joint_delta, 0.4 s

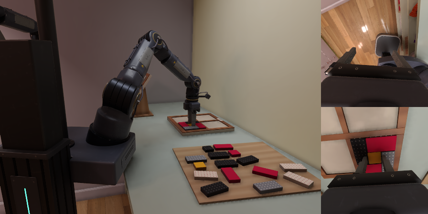R joints -1 54 -55 82 33 51 15, 479 -460 45, 0 0 -100, -93 -37 0, 43. L joints 1 -5 3 106 -20 80 6, 341 287 314, 0 0 -100, 0 -100 0, 110. Torso joints 522. Base. Camera -722 -454 436, 96 13 -25, 14 -99 -1

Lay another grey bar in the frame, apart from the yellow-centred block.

R487444466554487504459505 B500500500
